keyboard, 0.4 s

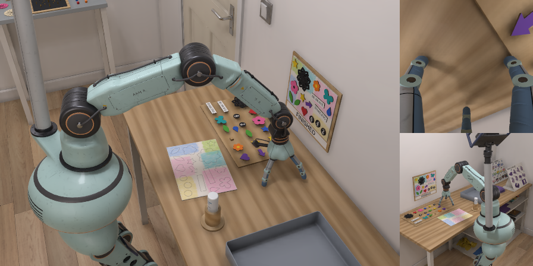R 286 1150 1127, 13 99 -5, 80 -7 60, 142, tips 0 -83 146, 71 41 146, -71 41 147. Base. Camera 1968, -1 65 76, 100 1 0

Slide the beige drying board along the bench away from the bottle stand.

> a8 r40 s16 q2 j2 x26 thumb 0 13 0 index -14 -8 -1 middle 13 -8 0
